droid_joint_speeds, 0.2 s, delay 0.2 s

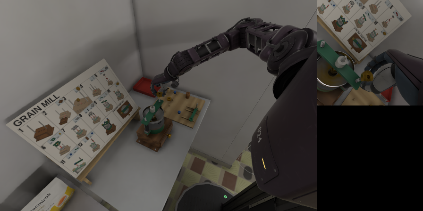R joints 21 77 -42 122 37 -55 58, 428 -309 249, 0 0 -100, 100 -7 0, 22, tips 13 21 105, 20 54 105, 5 55 106, -9 35 47, -18 35 43. Torso joints 852. Base. Camera 262 182 742, 22 -63 -74, -96 -29 -4

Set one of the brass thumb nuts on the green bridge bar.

[-0.05, -0.11, -0.04, -0.05, -0.19, -0.03, 0.02, 0.91, 0.000, 0.000, 0.000, 0.000, 0.000, 0.000, 0.000, 0.000, 0.000, 0.000, 0.000, 0.000, 0.000, 0.000, 0.000, 0.000, 0.000, 0.000, 0.00]
